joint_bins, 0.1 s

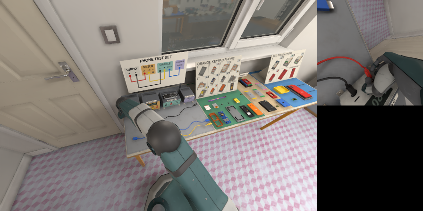R joints -86 55 67 34 -80, 141 696 28, 61 20 -77, -76 43 -49, 12, tips 17 28 107, 18 66 108, 6 43 74. Torso joints 473. Base. Head 46 52. Camera -8 227 696, 43 44 -79, 72 -70 0

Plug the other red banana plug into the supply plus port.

127 126 124 138 127 32 128 128 128 128 128 128 128 128 128 128 128 128 128 128 128
